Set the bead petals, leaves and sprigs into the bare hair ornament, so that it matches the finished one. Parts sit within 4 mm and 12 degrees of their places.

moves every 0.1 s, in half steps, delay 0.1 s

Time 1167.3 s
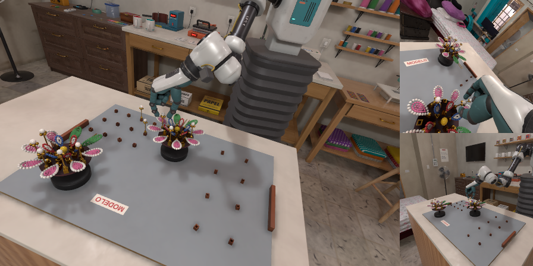C537 R485581376497600500400497493010t515529625i515564626m507544574r490540566l478540559e536559450

R487470527500494500500
R471480547500490500500t500499500i500501500
R458496565500486500500
R447516579498482501500
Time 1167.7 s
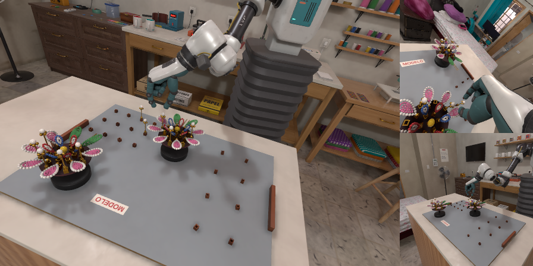C537 R479578385497600499401497487011t515529625i515565626m506544574r490540566l479539559e528561460

R444536584499480502500
R446550583501480502500
R449558580500480500500
R457554570498484501500
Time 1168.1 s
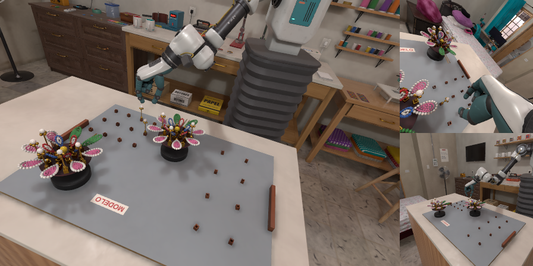C537 R467588402496600499404496472011t515528625i515565626m506544574r490540566l479539559e509560487

R465544555498488501500
R477530537500492500500
R490516517500496500500
R499506504
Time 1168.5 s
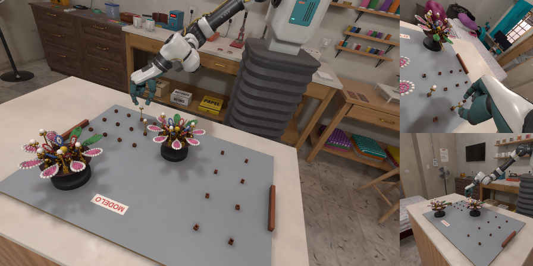C537 R462595410496600498406495466011t515528625i515565626m506544574r490540566l479539559e501553500

hold
hold
R500498500
hold
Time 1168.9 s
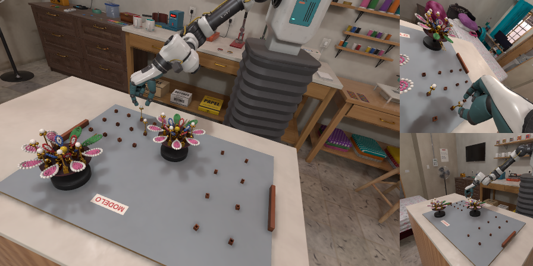C537 R462596410496600498406495466011t515528625i515565626m506544574r490540566l479539559e501553500

hold
hold
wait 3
R504500499
R504502499
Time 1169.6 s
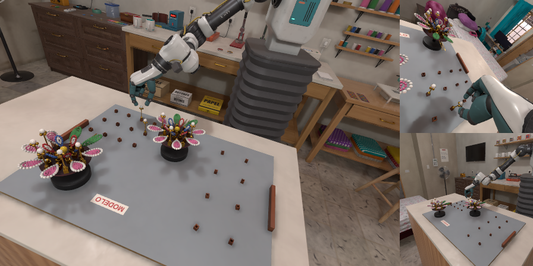C537 R462596410496600498406495466011t515528625i515565626m506544574r490540566l479539559e501553500

R501504498
R501506498
R502508499
R502510499
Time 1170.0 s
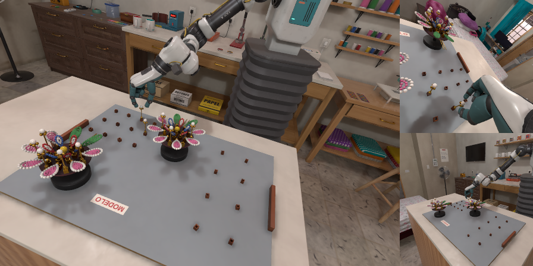C537 R462597410496600498406495466011t515528625i515565626m506544574r490540566l479539559e502554500

R502508499
R502506499
R502502499
hold
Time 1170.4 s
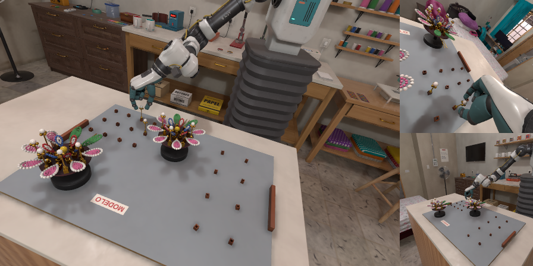C537 R462600410496600498406495466011t515528625i515565626m506544574r490540566l479539559e504556500

R502498499
Rt500506500i500494500
hold
Rt500506500i501494500
Rt500506500i501494500
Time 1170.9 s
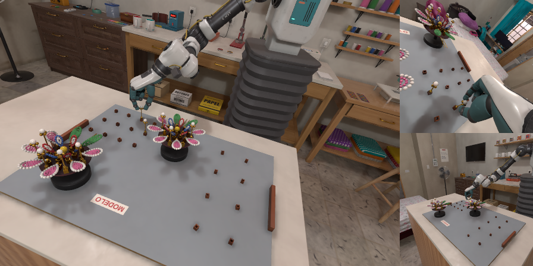C537 R462600410496600498406495466005t515533625i515561626m506544574r490540566l479539559e504556500

Rt500504499i501496499r500500499
Rm500500498r500500498l500500498
Rm500500497
Rr500501498
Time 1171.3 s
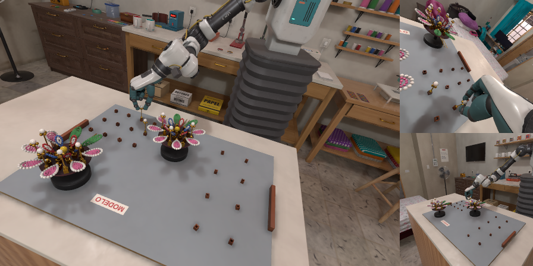C537 R462600410496600498406495466004t515533625i516560626m507544572r490540564l479539558e504556500

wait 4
R504498499
Rm500500499r500500499l500501499
hold
hold
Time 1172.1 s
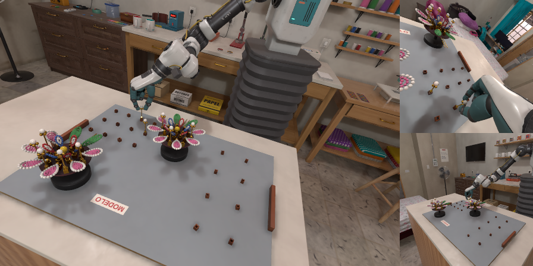C537 R462600410496600498406495466004t515533625i516560626m507544571r490541563l478540557e504556499

hold
R502498499499502498500
hold
R500496500
R502492499
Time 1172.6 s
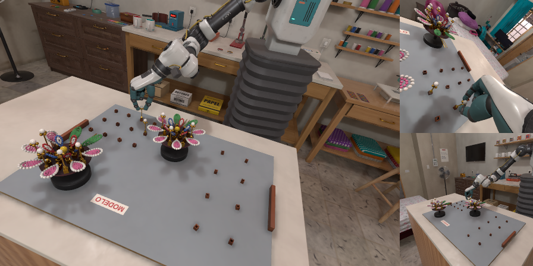C537 R462600410497600497406496467004t515533625i516560626m507544570r490541563l478540557e504556499

R502486499
R502480499
R502472499
R502464499t501503499i500497499
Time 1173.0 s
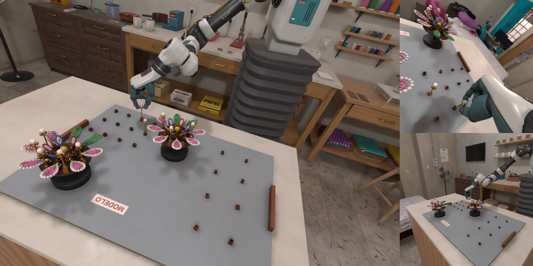C537 R462597410497600497406496467004t515533625i516560626m507544570r490541563l478540557e502554500

R504456499
R505450495500498500500
R510444485500494500500
R523438463500488500500
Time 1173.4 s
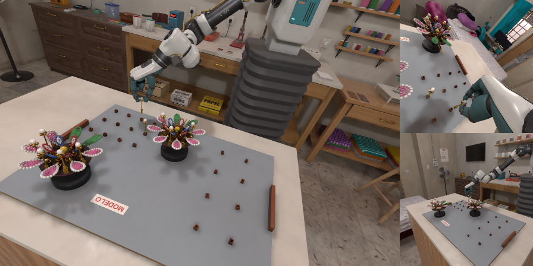C537 R462589409497600497406496466004t516533625i516560626m507544570r490541563l478540557e497548499

R534438443500482500500
R539448437500480500500
R533460445500482500500
R529468453500484500500
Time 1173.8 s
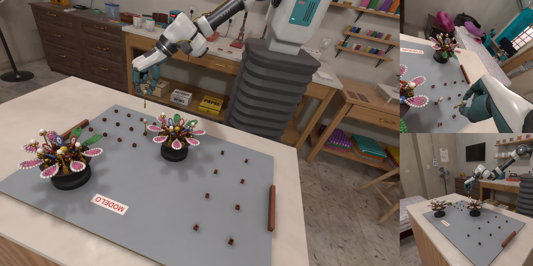C537 R468578398497600497411496455004t516533625i516560626m507544570r490541563l478540557e502554487

R527468455500486500500
R530468457500486500500
R529466455500484500500
R529466455500484500500
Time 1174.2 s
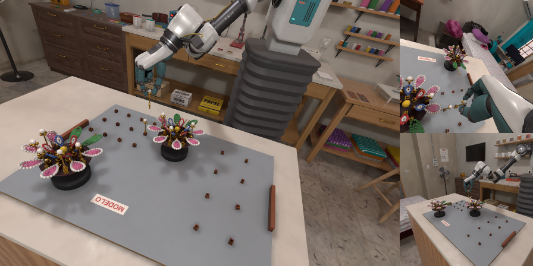C537 R474571389498600497416496446004t516533625i516560626m507544570r490541563l478540557e509557476

R530468450498484501500
R539468437498480501500
R546472425500474500500
R545486430500476500500
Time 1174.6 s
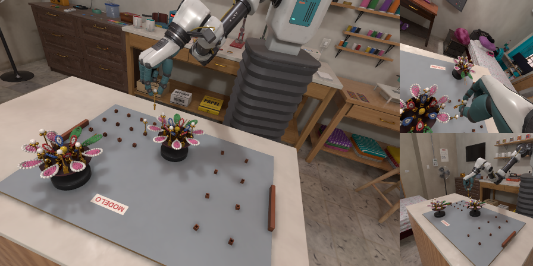C537 R479566379498600496423496437004t516533625i516560626m507544570r490541563l478540557e515557466

R535508447498482501500
R519532472498490501500
R508548490
R502550501
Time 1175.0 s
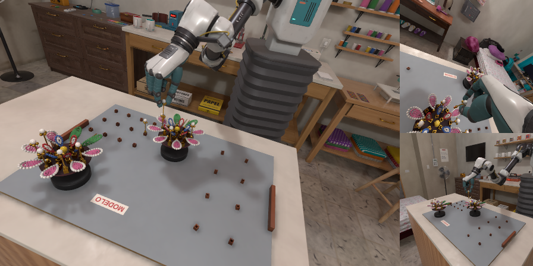C537 R486569367499600496432496426004t516533625i516560626m507544570r490541563l478540557e525558456

R503544503500500500500
R502528501
R504512501
R502502501
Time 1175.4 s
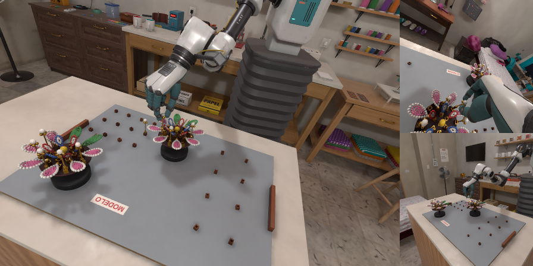C537 R486577367499600496432496426004t516533625i516560626m507544570r490541563l478540557e526560458

hold
hold
hold
hold
hold
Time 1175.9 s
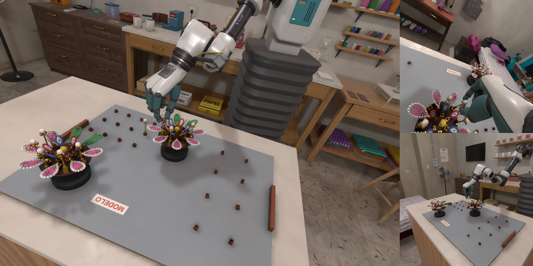C537 R486578367499600496432496426004t516533625i516560626m507544570r490541563l478540557e526560458

R503496503
R503494503
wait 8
R503498503501500502500
R503502503
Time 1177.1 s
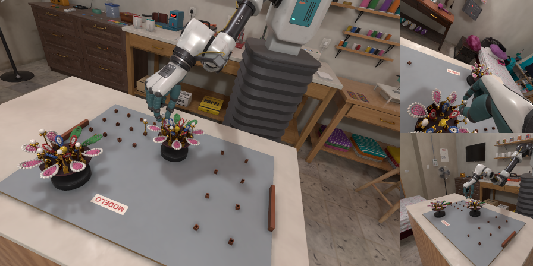C537 R486578367499600496432496426004t516533625i516560626m507544570r490541563l478540557e526560458

R503504503
R501504502501500502500
R501504502
R502504501
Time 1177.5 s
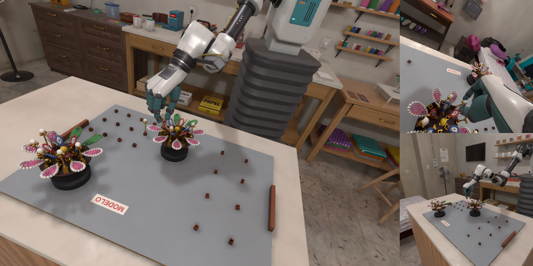C537 R486579367498600497432496426004t516533625i516560626m507544570r490541563l478540557e526560459

R502502501
R502502501
hold
R503500503
